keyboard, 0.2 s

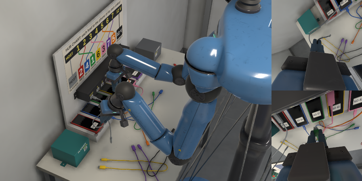R -87 1153 1321, 0 100 0, 54 -1 84, 15. L -125 1052 1011, -41 88 22, 88 32 36, 3. Base. Camera 2106, 1 66 75, 100 -1 0

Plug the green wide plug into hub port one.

R> a30 r3 s11 q5 x15 L> z2
